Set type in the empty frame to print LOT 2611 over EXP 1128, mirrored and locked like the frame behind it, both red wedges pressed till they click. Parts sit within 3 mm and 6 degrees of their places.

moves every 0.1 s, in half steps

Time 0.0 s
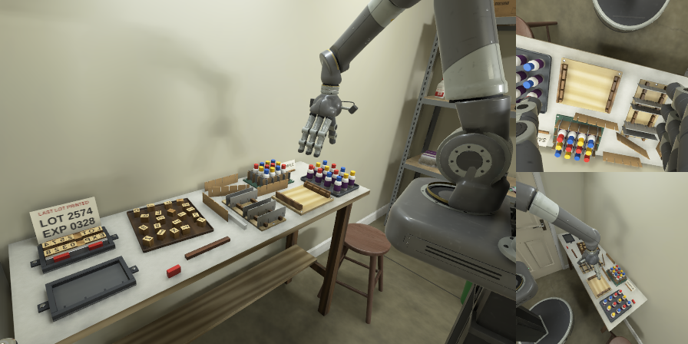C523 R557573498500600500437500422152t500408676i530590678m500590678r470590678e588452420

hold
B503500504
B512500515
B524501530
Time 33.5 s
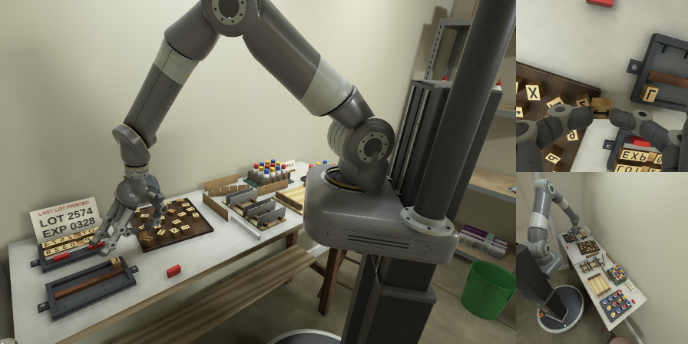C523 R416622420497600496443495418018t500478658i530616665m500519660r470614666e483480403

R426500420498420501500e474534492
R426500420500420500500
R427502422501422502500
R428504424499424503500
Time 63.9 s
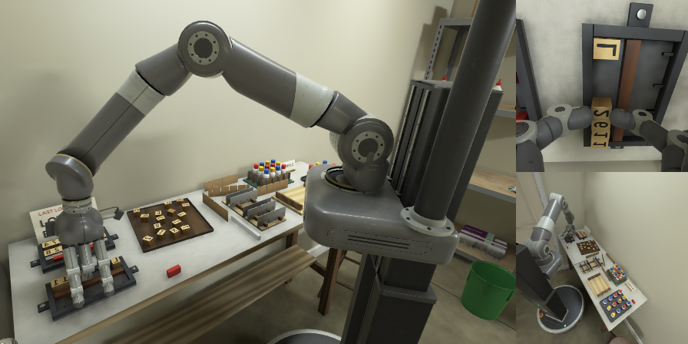C523 R392634393496599488565494424019t500477658i530616664m500519660r470616664e469501412

Rt500496500m500504500
Ri500503497m500504500r500503497
Rt500498500i500506495r500506495
Ri500506495r500507495
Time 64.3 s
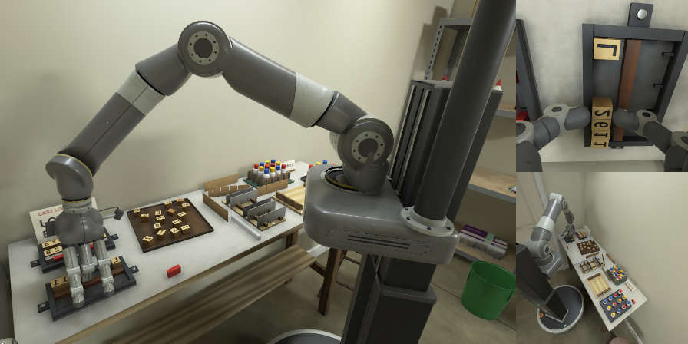C523 R392634393496599488565494424026t500474658i530620661m500523660r470620661e469501412

Ri500505496r500505496
R500496500r500502498
R501494502i500502498r500501498
R503490505500502500500r500504496
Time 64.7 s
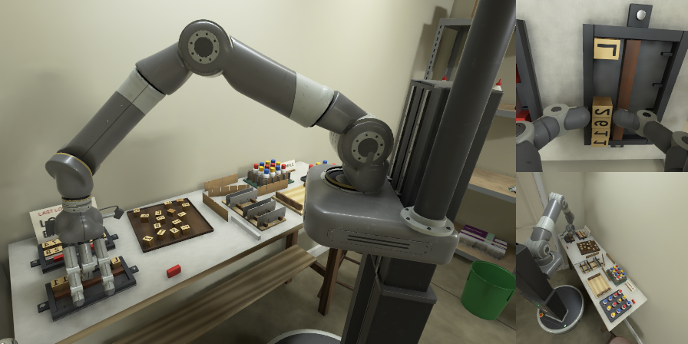C523 R392634393496599488565494424027t500474658i530624658m500524660r470620661e469501412

R506486513500506500500
R513478536500518500500r500505496
R520474561501530497500r500505496
R527474585501540497500r500503497
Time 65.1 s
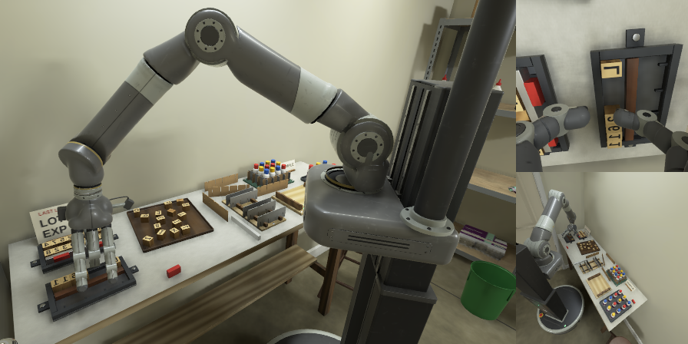C523 R395629403495599490551494414027t500474658i530624657m500524660r470624657e472495415

R534478599501546497500e525460528
R538482606500548496500e524466531
R536488607500550496500r500503497e520474533
R537494609498550496500e518482533
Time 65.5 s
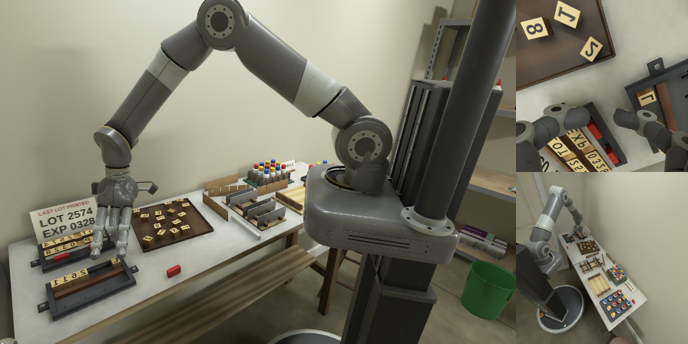C523 R403625426493599492516493401027t500474658i530624657m500524660r470622660e477488422

R536498607498550496500
R537500609500550496500
R537500609500550496500
R536500607498550496500
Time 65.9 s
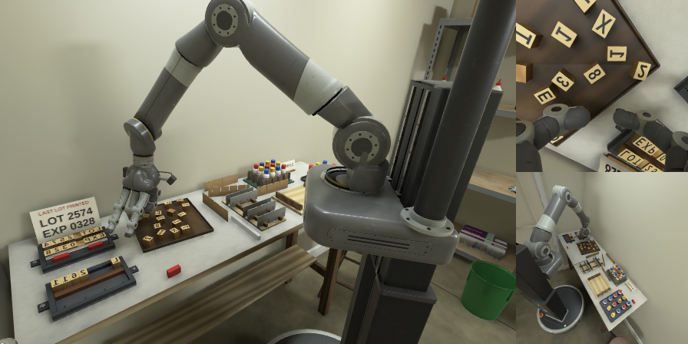C523 R412625450493600493477492403027t500474658i530624657m500524660r470622660e481485430

R536500607498550496500
R536502607498550496500
R536504603496548497500
R533510597497546499500e503512534
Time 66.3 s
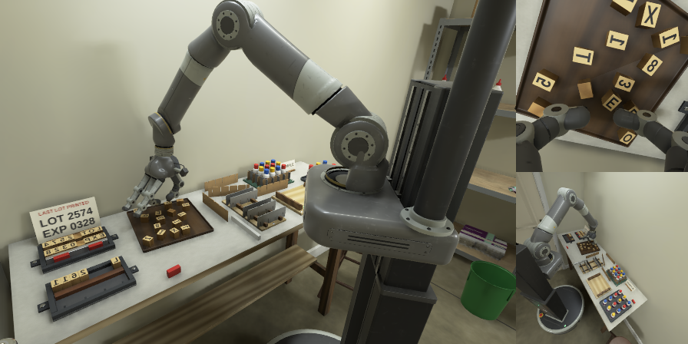C523 R419626470493600494446491416027t500474658i530624657m500524660r470622660e483486439

R531514592499542498500
R526518583499538498500
R525518575497534499500
R520514555500526500500
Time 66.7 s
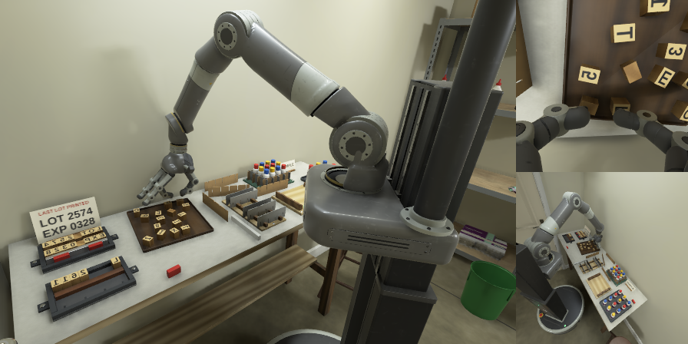C523 R426630491492600494422490439027t500474658i530624657m500524660r470622660e483490447

R512510534500516500500
R504504513
hold
hold
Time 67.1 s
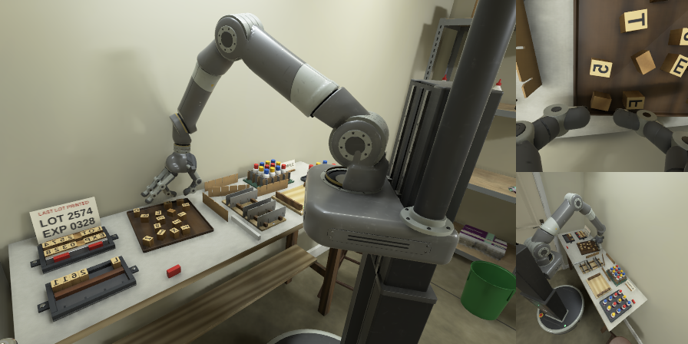C523 R427631494492600494419490442027t500474658i530624657m500524660r470622660e483492449

hold
hold
hold
R500506500500502500500
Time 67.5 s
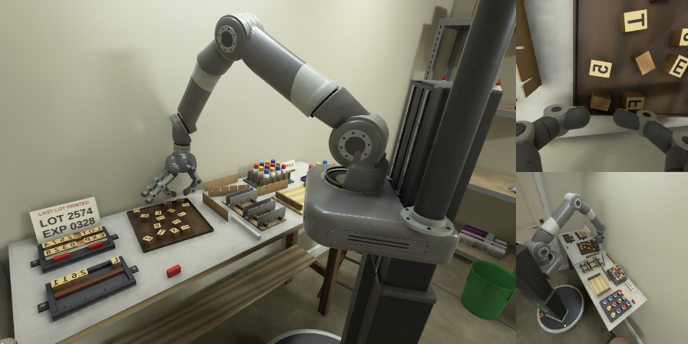C523 R427631494492600494419490442027t500474658i530624657m500524660r470622660e483492449

R501512497500504500500
R501518497500504500500
R501520497500504500500
R500516500
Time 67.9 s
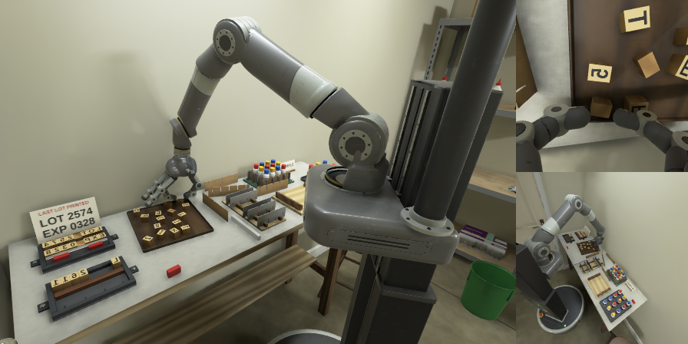C523 R427635493492600494417490445027t500474658i530624657m500524660r470622660e482494450

R500510500
R500504500
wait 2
Rt500505500m500495500r500503497
hold
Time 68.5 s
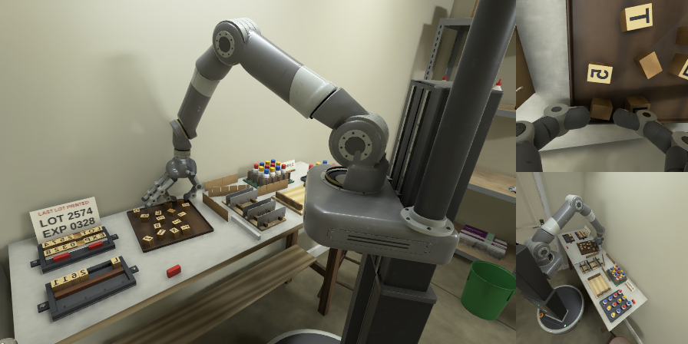C523 R427636493492600495417490445025t500475658i530624657m500523660r470622660e482495450

Rt500505500m500495500
Rt500504500m500497500
Rt500499499i500499501m500498499r500503498
Ri500496504r500501499
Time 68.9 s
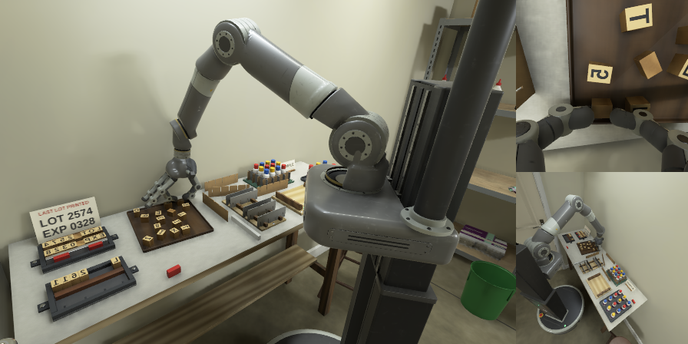C523 R427636493492600495417490445018t500478658i530624657m500519661r470622660e482495450

Rt500500499i500495504m500497498r500499500
Ri500494505m500498499r500497502
R500496500m500498500r500496503
R500488500r500496503
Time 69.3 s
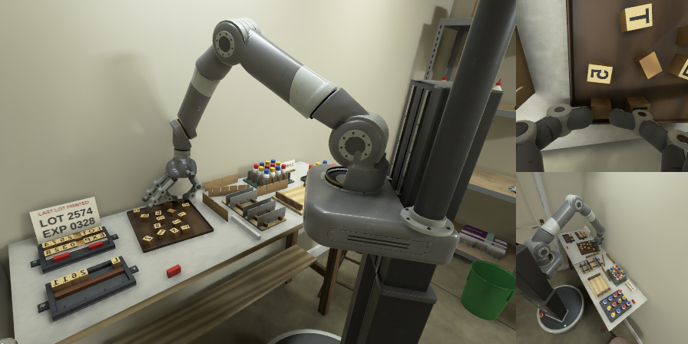C523 R427635493492600495417490445018t500477658i530618662m500518660r470620661e482494450

R499476494500502500500i500498501
R496466482500508500500
R487462460500518500500
R480466430501530497500
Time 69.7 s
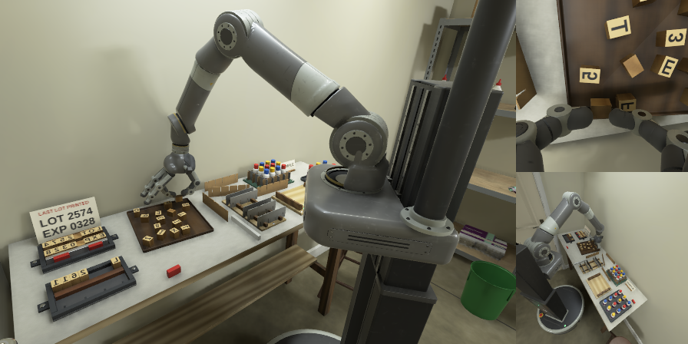C523 R426629489491599495414490451018t500477658i530616663m500518660r470617663e483489445

R471472407501538497500e484476410
R467478394501544497500e483480400
R468486387501546497500e486488400
R468492387500546500500e487496400
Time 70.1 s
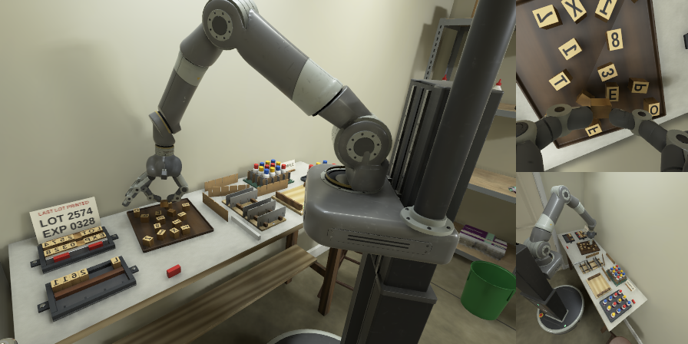C523 R419624467492600499402492481018t500477658i530616663m500518660r470617663e480485425

R466496388500548500500e489504399
R465498386499548498500
R465500386499548498500
R466500388499546498500
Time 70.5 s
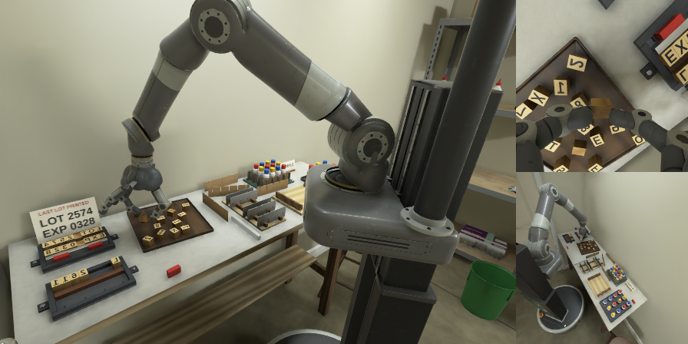C523 R411623442492600501402492518018t500477658i530616663m500518660r470617663e478487403

R466502388499546498500
R466502388500546500500
R469506393500546500500e504538407
R469510399499542498500
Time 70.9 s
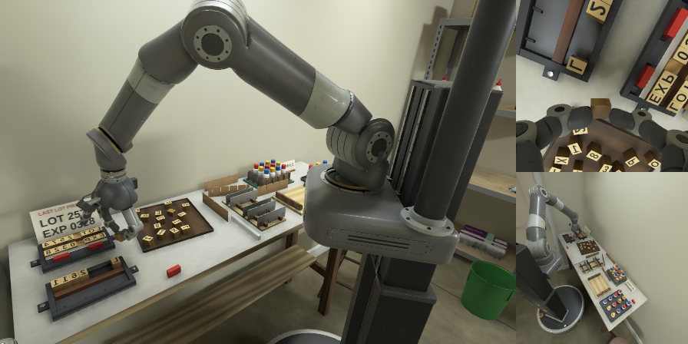C523 R404624420494600503412493547018t500477658i530616663m500518660r470617663e478493382

R471516407499538498500
R475520415500536500500
R481516432498530501500
R486512453498520501500
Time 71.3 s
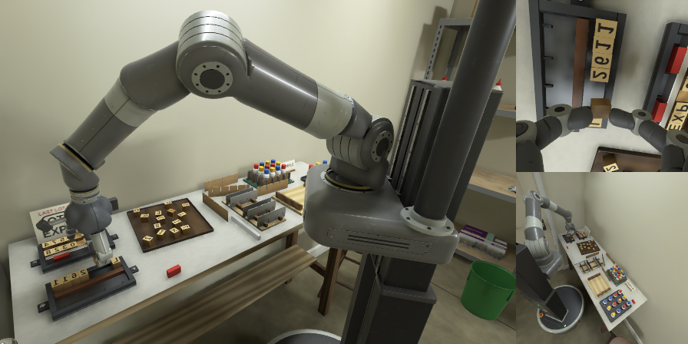C523 R398628399496600505431494572018t500477658i530616663m500518660r470617663e478503369

R492506475498510501500
hold
R499500498
R500500500500500500500
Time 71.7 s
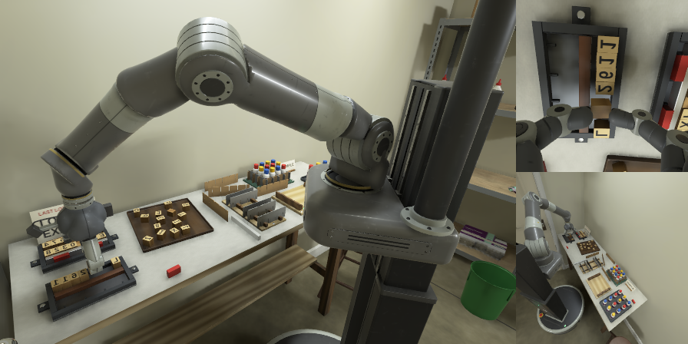C523 R397628395496600504435494576018t500477658i530616663m500518660r470617663e478505368

hold
hold
R498500505500502500500
R497504508499502503500
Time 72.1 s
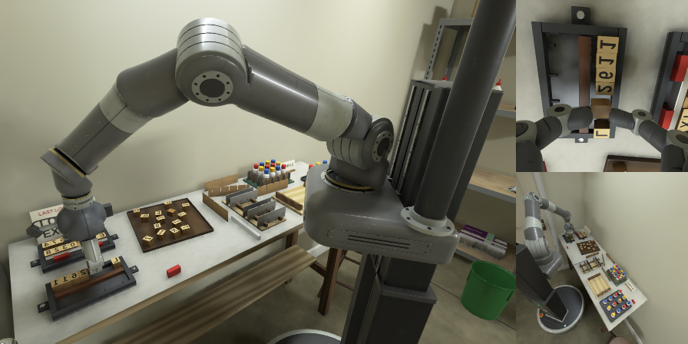C523 R396629396496600505435494576018t500477658i530616663m500518660r470617663e478505368

R499514507495500507500
R502522504492500511500
R504522503492500511500
R503520501493500508500
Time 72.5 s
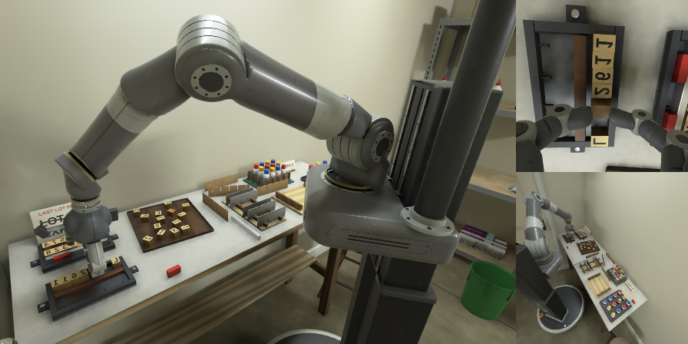C523 R396633397490600500436494576018t500477658i530616663m500518660r470617663e477503371

R498512501
R494506501
R493502499
R496502500
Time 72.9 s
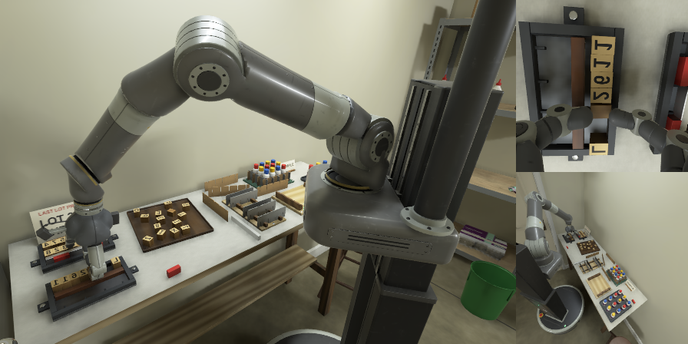C523 R395635396488599498436494577018t500477658i530616663m500518660r470617663e476504372

hold
R498500501
hold
Rm500498499
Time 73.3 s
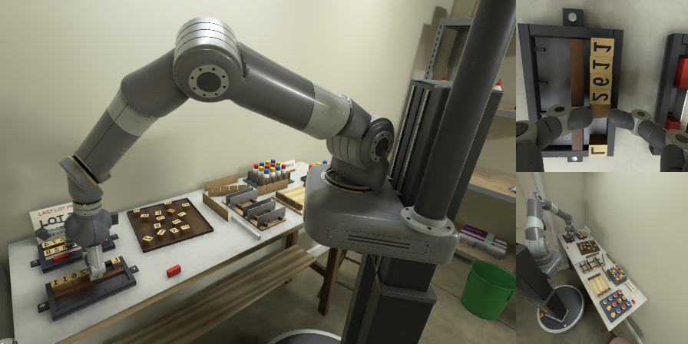C523 R395635396488599498436494577017t500477658i530616663m500517660r470617663e476504372

hold
Rt500502500
Rt500501500i500502499m500501500r500502499
Rt500499500i500505496m500504500r500505496
Rt500497500i500507495m500506501r500507494
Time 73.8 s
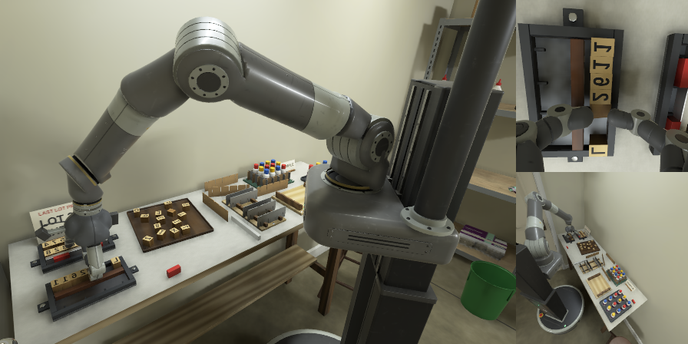C523 R395635396488599498436494577017t500477658i530618662m500517660r470619662e476504372

Ri500506495r500506495
Rm500503500
hold
Ri500504496m500501500
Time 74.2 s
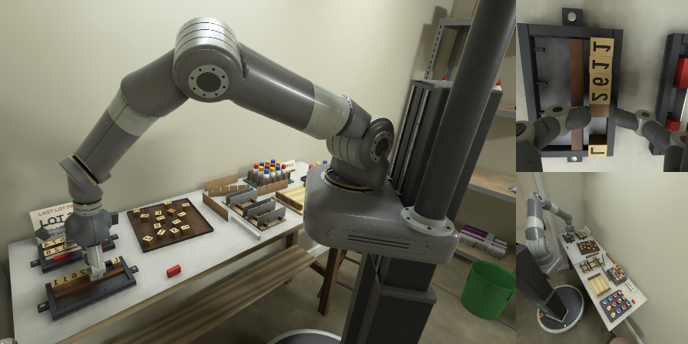C523 R395635396488599498436494577024t500475658i530621661m500522660r470625657e476504372

Ri500505496
R500496500
R501494502i500503497
R503490505500498500500
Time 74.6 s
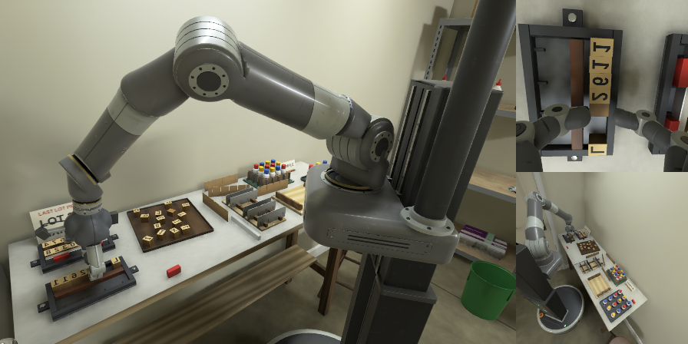C523 R395634397488599498436494577025t500475658i530625657m500522660r470625657e476504372

R508484512500492500500
R517476532500478500500
R530470554501464497500e505458542
R542472578503450496500e504452560
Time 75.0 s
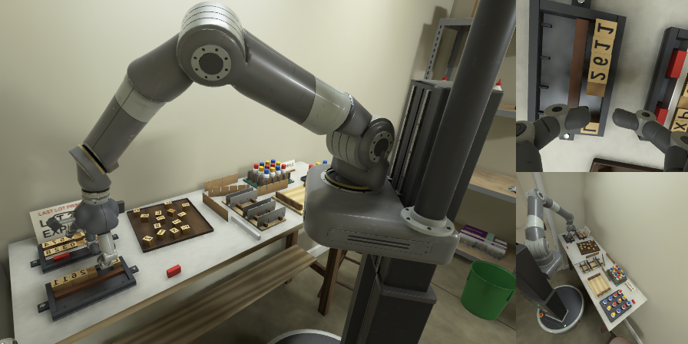C523 R399629403489599497424494565025t500475658i530625657m500523660r470625657e477497378

R550476591503438496500e504448578
R554484598504434498500e504452587
R555492600504434498500e504462587
R554498598504432498500e504470587
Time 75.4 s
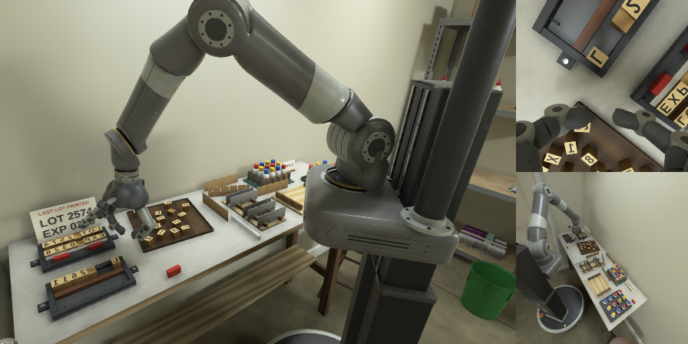C523 R411626424492600495403493522025t500475658i530625657m500523660r470625657e479487396

R554498598504432498500
R556500599504434498500
R556502599506434499500
R551504593504436500500
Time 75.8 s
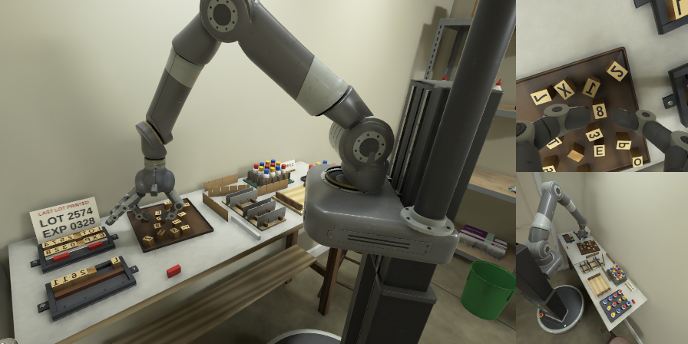C523 R422626443495600495403494476025t500475658i530625657m500523660r470625657e481481415

R549508588504440500500
R543514581503446501500
R538518570503454501500
R529514551503466501500
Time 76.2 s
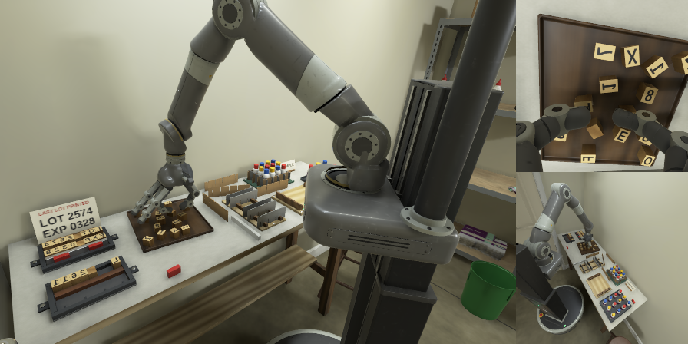C523 R433629463496600496425494434025t500475658i530625657m500523660r470625657e485481432

R518508529501478502500
R509504514500490500500e501502506
hold
hold
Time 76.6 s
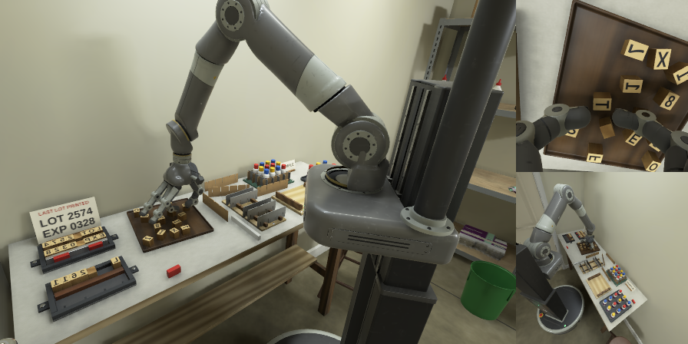C523 R436630467496600495433494426025t500475658i530625657m500523660r470625657e486481436

hold
R500506500
R500514500
R499518498
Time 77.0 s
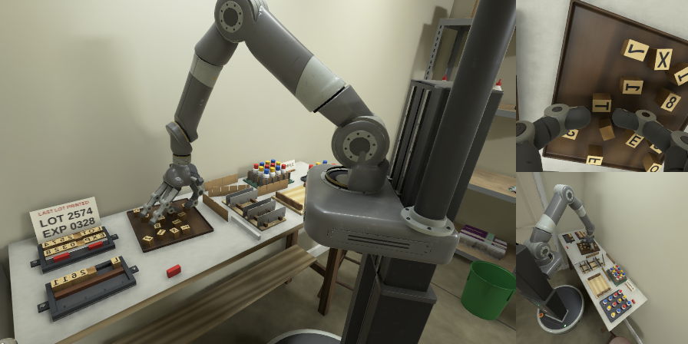C523 R436631467496600495433494426025t500475658i530625657m500523660r470625657e485482436

R499520498
R500516500
R500510500
hold
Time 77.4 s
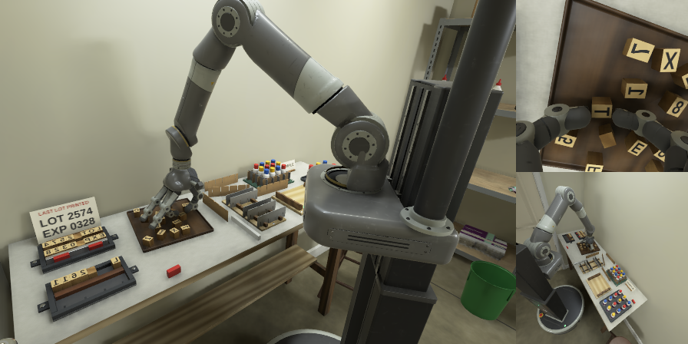C523 R436635467496600495433494426025t500475658i530625657m500523660r470625657e484484437

hold
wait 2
Rt500505500m500496500
Rm500495500
Rt500505500
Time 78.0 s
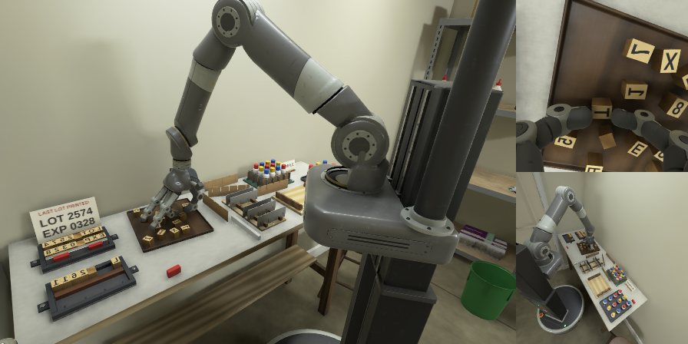C523 R436635467496600495433494426019t500478658i530625657m500520660r470625657e484484437

Rt500500499i500498501m500498499r500498501
Ri500496504r500496504
Rt500500499i500495504r500495505
R500498500i500495505r500495505
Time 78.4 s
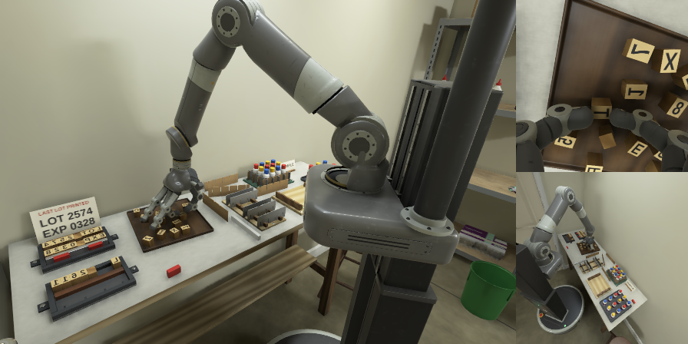C523 R436635467496600495433494426018t500477657i530622659m500519660r470622659e484484437

R500492500r500498502
R499484498500502500500i500497502
R495472489500508500500i500500499
R489462477500518500500i500500499
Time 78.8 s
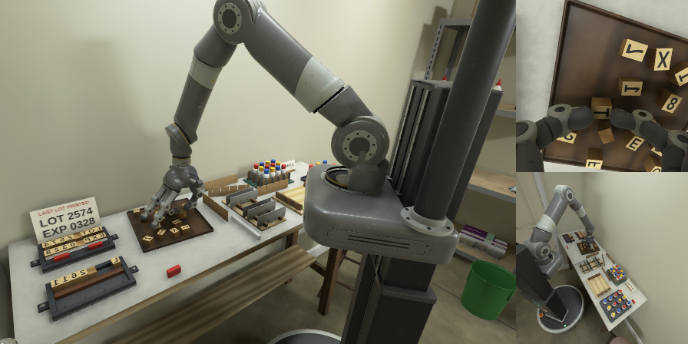C523 R435631466496600495431494428018t500477657i530617663m500519660r470620661e485482435

R476462450500536500500i500499501
R461468423500552500500
R452478405502564499500
R449486398502570499500
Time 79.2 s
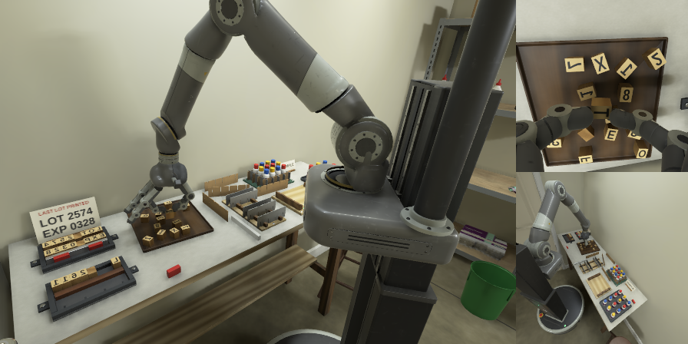C523 R427624451494600498409494458018t500477657i530617664m500519660r470620661e484479419

R448494396500574500500e484518388
R446498397500574500500e486528387
R447500394500574500500e489534390
R447500394500572500500e494540394
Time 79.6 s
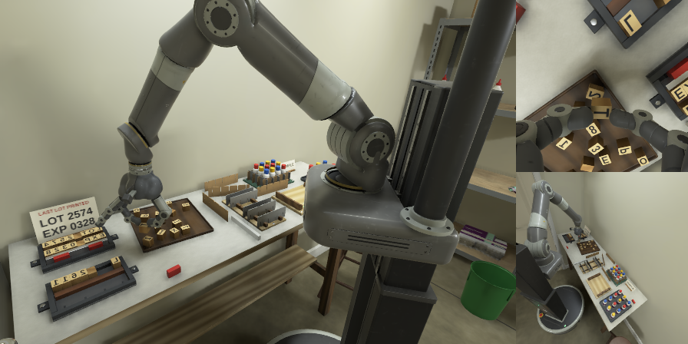C523 R415623429495600501401495514018t500477657i530616664m500519660r470620661e481484394

R449504398498570501500e497546402
R452510403499568503500
R457514414501562502500
R462516425500552500500
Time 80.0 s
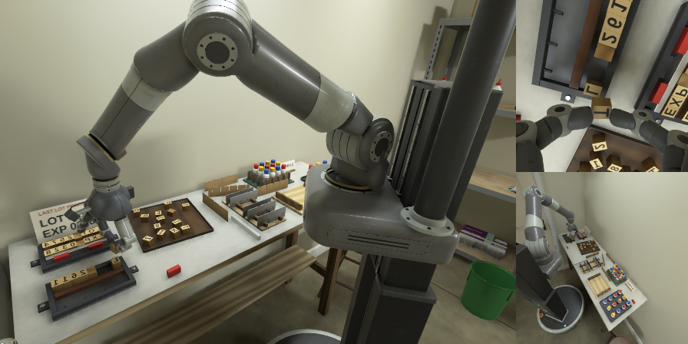C523 R405625407496600504421494561018t500477657i530616664m500519660r470620661e480496374

R471514445500538500500
R482510467499524503500
R493504486499512503500
hold
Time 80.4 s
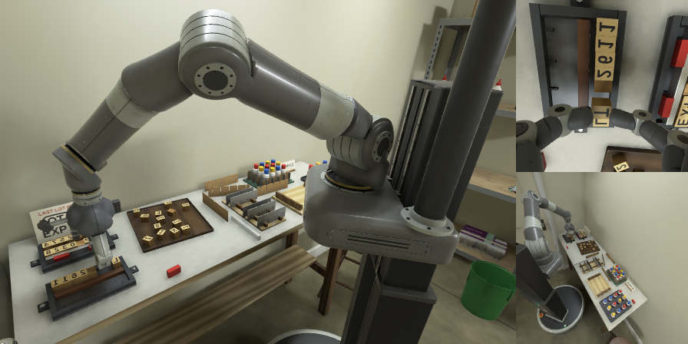C523 R400627399496600505436494576018t500477657i530616664m500519660r470620661e479502368

hold
hold
R500500500
R500508500497500504500
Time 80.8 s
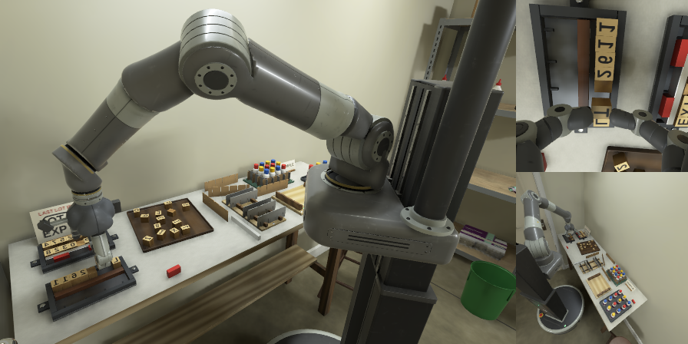C523 R400628399495600504435494576018t500477657i530616664m500519660r470620661e479502368

R499520503493498508500
R500526504490498511500
R502528504491500509500
R501522502495500507500
